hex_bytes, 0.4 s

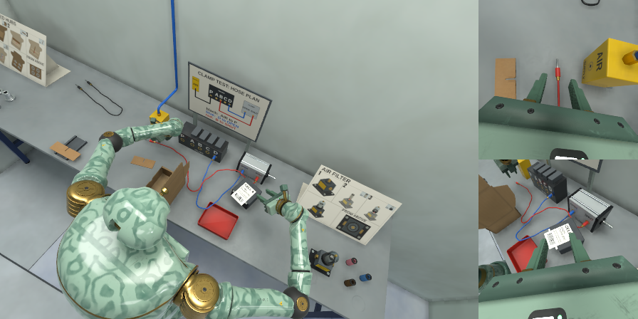R 280 965 461, -42 62 66, 84 -2 55, 42. L -270 1109 835, -55 78 28, 45 0 89, 43. Base. Camera 2064, 14 83 54, 99 -17 0

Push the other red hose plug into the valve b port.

8008008008008008009E37FE7C38AC89A7AC75C9B4800800800
